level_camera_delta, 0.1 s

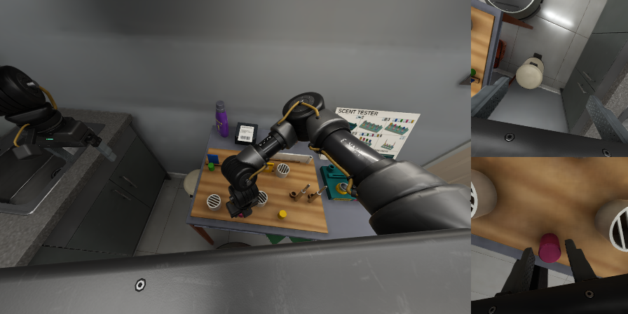R 25 660 189, 0 100 0, 88 0 47, 44. L -421 374 262, 0 100 0, -100 0 -3, 110. Base. Camera 711, 0 82 57, 100 0 0

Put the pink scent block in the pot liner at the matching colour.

R500500500500500500462 L500500500 B500500500
